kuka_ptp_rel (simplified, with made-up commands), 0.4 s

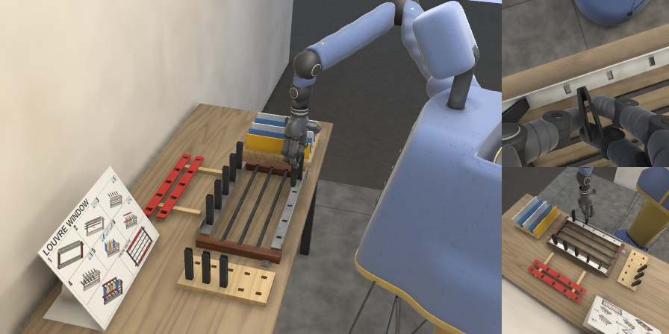R joints 113 45 -117 127 -68 9 78, 597 -198 195, -4 8 -100, -3 100 8, 0, tips 0 -12 175, 15 15 178, -15 5 176. Torso joints 728. Base. Camera -242 1155 1213, 51 -66 -55, -78 -62 3

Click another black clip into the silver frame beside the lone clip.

PTP_REL {A1 -1.37, A2 1.71, A3 -2.12, A4 -1.35, A5 1.04, A6 -2.04, A7 -3.45}
SET_index({index_x 0.0, index_y -1.0, index_z -1.0})
SET_middle({middle_x 0.0, middle_y 1.0, middle_z 0.2})
